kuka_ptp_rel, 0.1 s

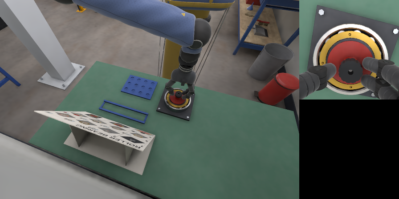R joints 81 29 -107 117 -74 -17 89, 581 -70 96, 1 0 -100, 5 100 0, 40, tips 0 -32 177, 15 30 178, -15 30 178. Torso joints 907. Base. Camera 1048 -172 707, -56 -6 -83, -11 99 0

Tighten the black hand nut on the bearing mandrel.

PTP_REL {A1 0.37, A2 -0.05, A3 -0.43, A4 -0.02, A5 0.43, A6 0.24, A7 -10.31}
GRIP(40.0)
